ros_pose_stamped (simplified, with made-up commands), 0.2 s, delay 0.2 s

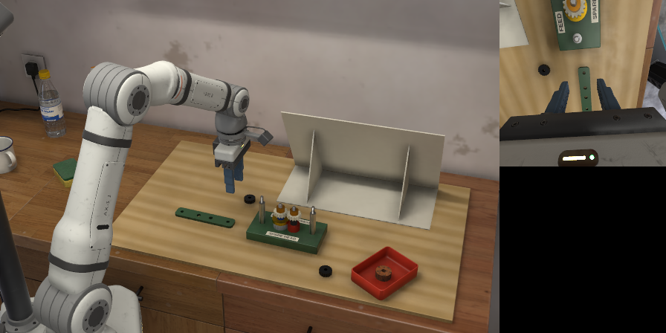R 429 372 146, 1 0 -100, -53 -85 0, 45. Base. Camera 230 -961 1077, 15 82 -55, 98 -19 -2
pose: {position: {x: 0.4288, y: 0.3721, z: 0.1456}, orientation: {x: -0.962, y: 0.274, z: -0.003, w: 0.001}}
gripper: {position: 0.0448}
base: {forward: 0.0000, left: 0.0000, turn_left: 0.000}

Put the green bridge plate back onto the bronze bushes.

pose: {position: {x: 0.3605, y: 0.4131, z: 0.1162}, orientation: {x: -0.960, y: 0.279, z: 0.001, w: -0.001}}
